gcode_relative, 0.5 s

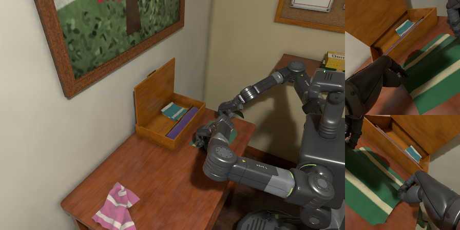R 506 -233 58, 0 4 -100, 100 7 0, 0, tips 14 38 125, 19 51 126, 5 52 125, -13 47 122, -27 49 109. L 532 -24 59, -2 -7 -100, -97 26 0, 0, tips 15 -39 126, 22 -52 126, 4 -52 126, -13 -47 121, -28 -49 110. Camera 237 894 982, 37 -69 -62, -88 -47 0

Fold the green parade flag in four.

T1 G91 G1 X15.8 Y4.4 Z42.4 A-0.2 B-1.4 C2.1 S0.0
T2 G91 G1 X11.1 Y4.7 Z42.3 A-1.5 B-1.0 C1.1 S0.1
